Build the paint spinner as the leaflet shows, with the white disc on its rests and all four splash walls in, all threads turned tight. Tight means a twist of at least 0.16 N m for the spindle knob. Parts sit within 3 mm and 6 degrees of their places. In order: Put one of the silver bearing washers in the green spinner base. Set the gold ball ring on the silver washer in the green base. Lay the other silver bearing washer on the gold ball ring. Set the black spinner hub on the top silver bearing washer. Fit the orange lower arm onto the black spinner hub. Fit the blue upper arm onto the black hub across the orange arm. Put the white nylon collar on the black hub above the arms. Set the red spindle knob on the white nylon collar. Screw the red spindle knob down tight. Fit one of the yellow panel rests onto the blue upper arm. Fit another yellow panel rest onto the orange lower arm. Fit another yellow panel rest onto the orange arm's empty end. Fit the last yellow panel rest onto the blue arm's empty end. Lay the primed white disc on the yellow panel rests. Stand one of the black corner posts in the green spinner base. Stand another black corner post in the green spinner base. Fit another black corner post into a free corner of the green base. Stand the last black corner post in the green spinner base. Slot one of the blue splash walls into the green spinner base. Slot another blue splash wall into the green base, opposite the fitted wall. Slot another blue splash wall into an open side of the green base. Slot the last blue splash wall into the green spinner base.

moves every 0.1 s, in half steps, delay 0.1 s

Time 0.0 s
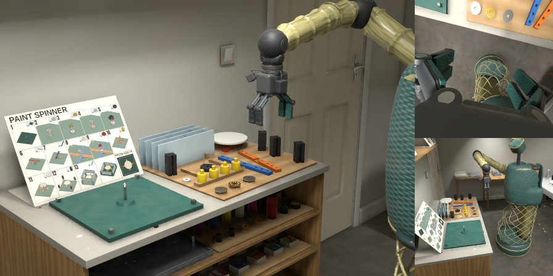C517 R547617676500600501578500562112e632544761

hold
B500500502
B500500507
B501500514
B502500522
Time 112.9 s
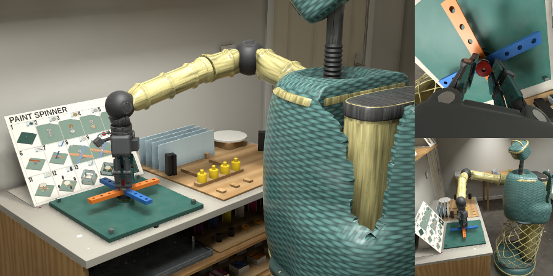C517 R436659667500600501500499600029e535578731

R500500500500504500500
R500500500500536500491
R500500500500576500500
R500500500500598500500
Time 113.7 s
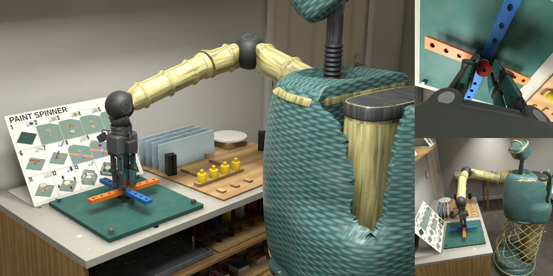C517 R436659667500600501574499568029e535573729

R500500500502604500500
R500500500502604500500e497458478
R500500500502604500500
R500500500502604500500
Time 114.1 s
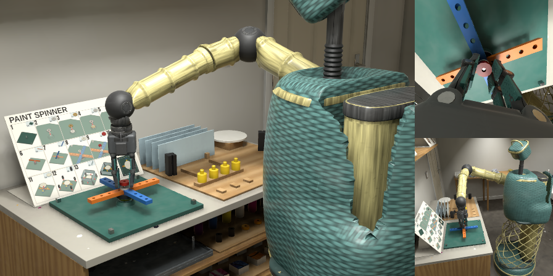C517 R436659667500600501600500497029e535565726

R500500500502604500500
R500500500502604500500
R500500500502604500500
R500500500502602500500e494452465
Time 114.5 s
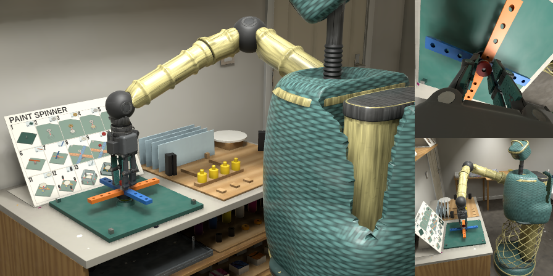C517 R436659667500600500569500427029e534557721

R500500500502602500500
R500500498502604498500
R500500498502604498500
R500500498502604500500e492450449
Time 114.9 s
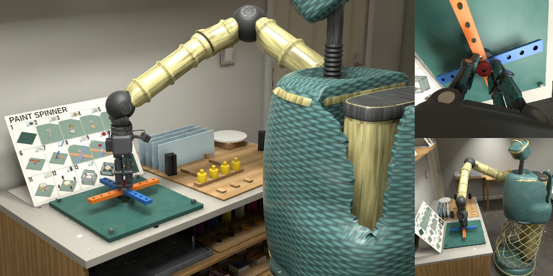C517 R436659667500600500498500400029e533548714

R500500498502602500500
R500500498502604500500
R500500498502600500500e491454441
R500500498502568500500
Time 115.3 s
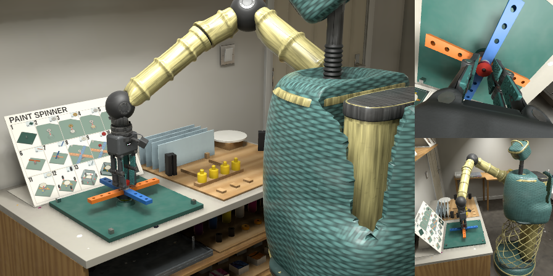C517 R436659667500600501429500429029e532538704

R500500498502528500500
hold
R500500498500500498500
hold
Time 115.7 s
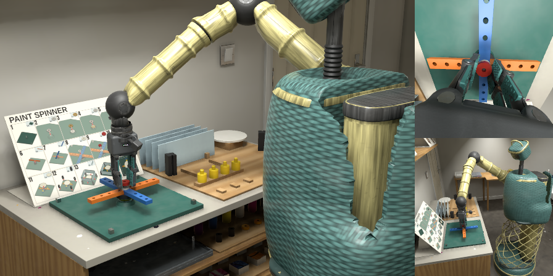C517 R436659667500600501411500455029e531534698

hold
R500500498500500500512
hold
hold
hold
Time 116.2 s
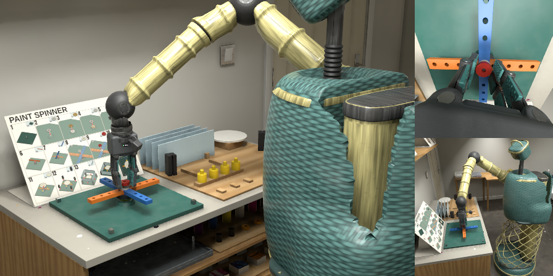C517 R436659667500600501411500455040e531534698

R500498500500496500500
R502498502500464500500
R502500502500422498500
R500502502500400498500e506544552
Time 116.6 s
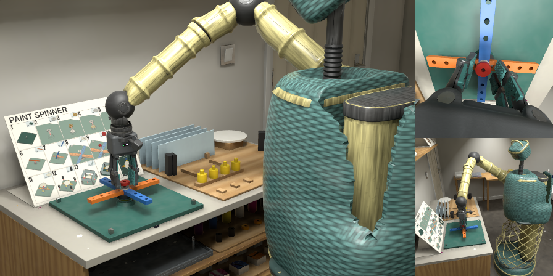C517 R436659667500600501416500446041e531535700

R498502500500394500500
R498498498500394500500
R500498498498394500500e508546545
R500500502498394500500
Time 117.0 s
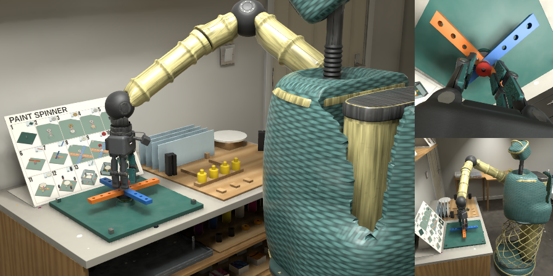C517 R436659667500600502478502403041e533545711

R500502500500392500500
R500500500500394500500
R500500498500394500500e503540528
R500500500500394500500
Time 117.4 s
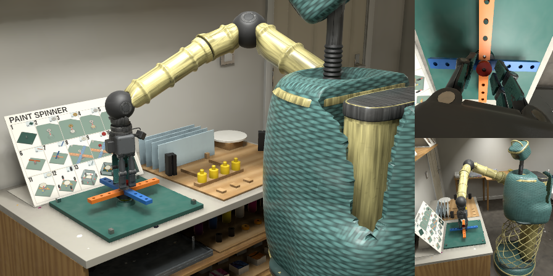C517 R436659667500600501554501416041e534555719

R500500500500394500500
R500500500500394498500
R500500500500394498500
R500500500500394500500
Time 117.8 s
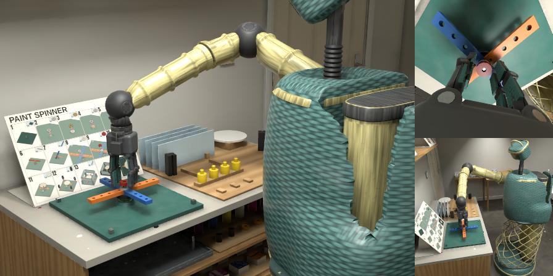C517 R436659667500600501598500480041e535564725

R500500500500396500500e502530516
R500500498500394500500
R500502498500394498500
R500502498500394498500
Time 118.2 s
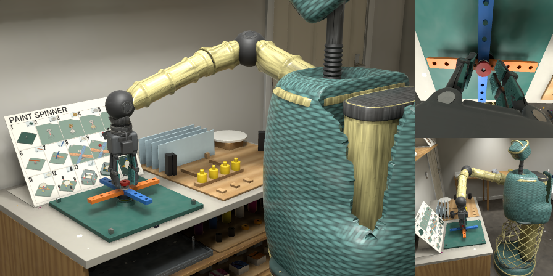C517 R436659667500600501583499556041e535571729

R500500500500394500500
R500498500498394500500
R502500500500398500500
R500500500500430500500
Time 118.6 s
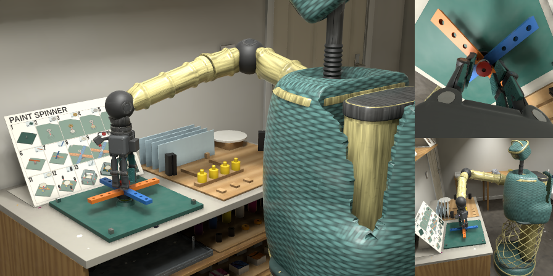C517 R436659667500600501519499598041e535578731

R500500500500470500500
hold
R500500500500500500482
R500500500
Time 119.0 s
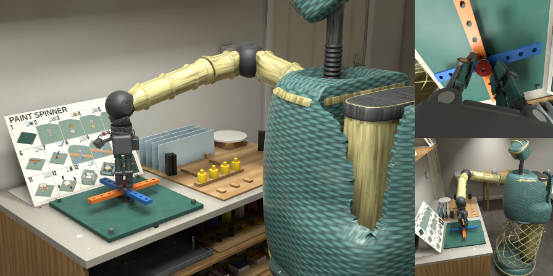C517 R436659667500600501487499599041e535580732

hold
hold
R500500500500504500500
R500500500500536500494
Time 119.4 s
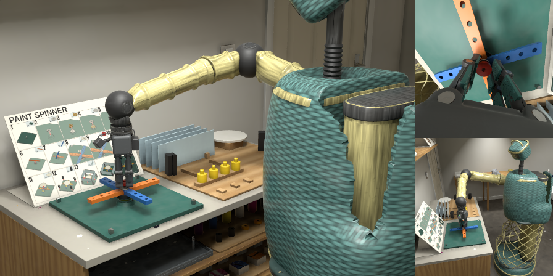C517 R436659667500600501487499599027e535580732

R500500500500576500500
R500500500500598500500
R500500500500602500500
R500500500500604500500
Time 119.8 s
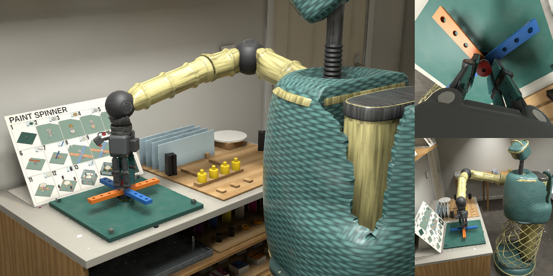C517 R436659667500600501533499594027e535577731

R500500500502604500500
R500500500502602500500e498460482
R500500500500604500500
R500500500500604500500
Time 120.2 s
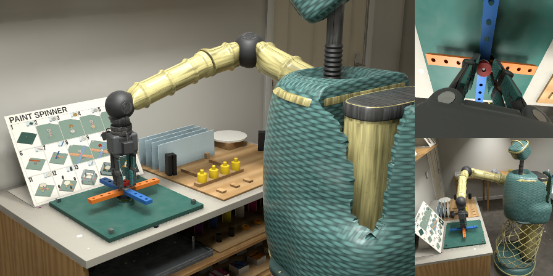C517 R436659667500600501589500545027e535570728

R500500498502604500500
R500500498502604500500
R500500498500602500500
R500500498500604500500
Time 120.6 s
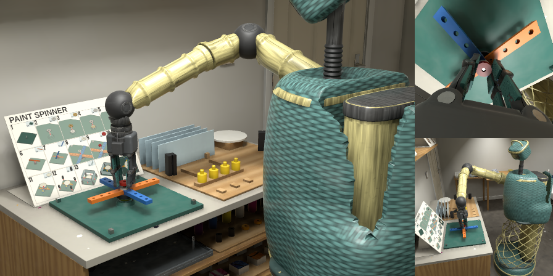C517 R436659667500600501595500469027e535563724

R500500498502604500500
R500500498502602500500e494454466
R500500498500604500500
R500500498500604500500
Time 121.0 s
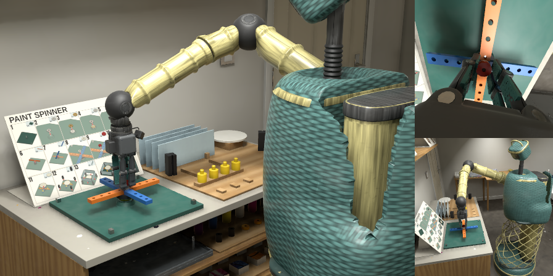C517 R436659667500600501547501412027e534555719

R500500498502604500500
R500500498502604500500e493452457
R500500498500604500500
R500500498502604500500
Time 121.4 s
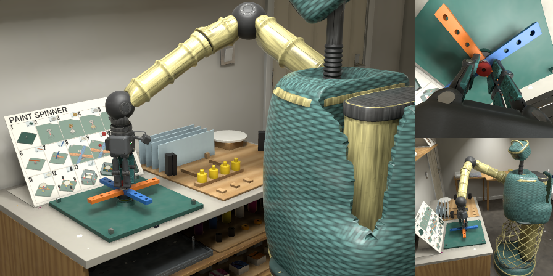C517 R436659667500600501471501404027e533545711

R500500498502600500500e491454445
R500500498502568500500
R500500498500528500500
hold
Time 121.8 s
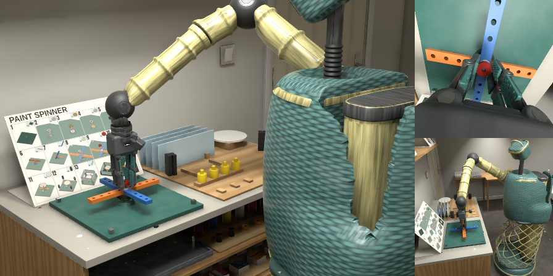C517 R436659667500600501418501443027e531537702

hold
R500500498500498500514
hold
hold
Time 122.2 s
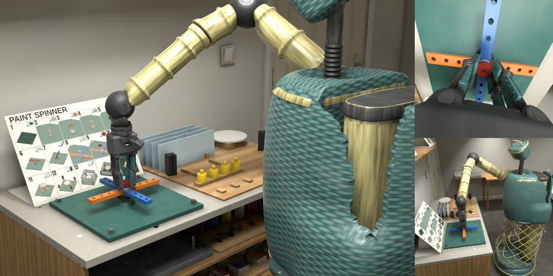C517 R436659667500600501416501445027e531536701

R500500500500500500500
R500498502500484500500
R500498502500444500500
R500500502500410500500e507536543
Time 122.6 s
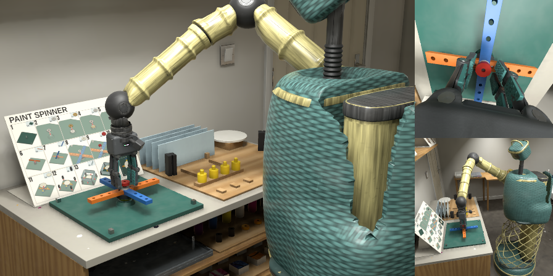C517 R436659667500600501419501441041e531537702

R500502502500398500500
R500500498500396500500
R500500498500396500500
R500500500500396500500e505544538
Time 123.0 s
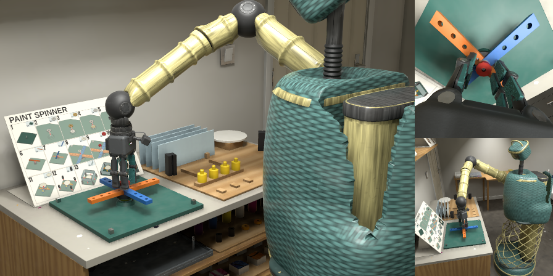C517 R436659667500600501478501403041e533546712

R500500500500396498500
R500500500500398498500
R500500500498396500500
R500500500498396500500e505538526
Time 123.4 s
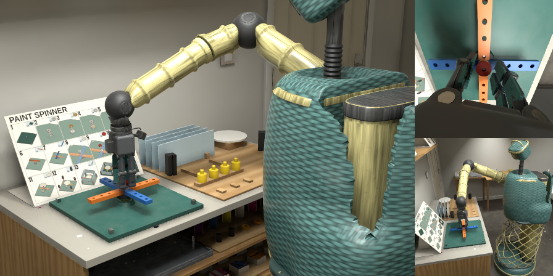C517 R436659667500600501552501415041e534556720

R500500500500396500500
R500500498500396500500
R500500500500398500500
R500500502500396500500
